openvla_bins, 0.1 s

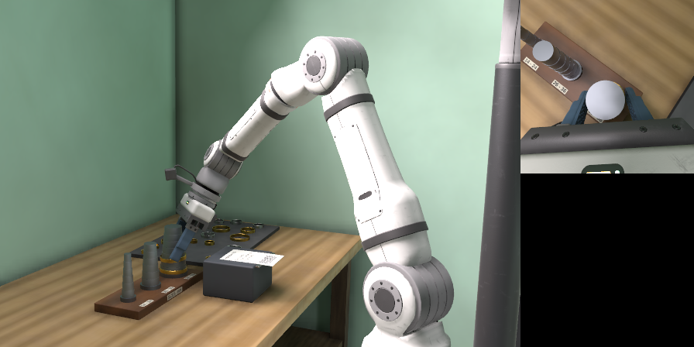R -187 166 1366, -49 87 -2, -33 -16 93, 55. Base. Camera 465, 2 -99 -17

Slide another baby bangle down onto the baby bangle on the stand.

128 130 128 127 127 131 110 128 128 128
